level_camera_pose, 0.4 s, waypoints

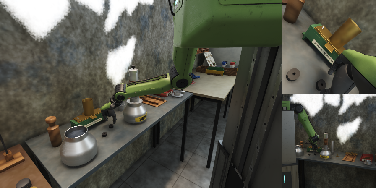R -186 427 738, 6 99 13, -87 -1 49, 26, tips 15 18 125, 15 75 125, 6 43 74, -10 40 66. Base. Camera 480, -1 34 94, 100 2 0
R454607435506599513413499549026t500500500i500500500m500500500r500500500 B500500500

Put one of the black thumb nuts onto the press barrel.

R454616436507599511413500549026r500499499
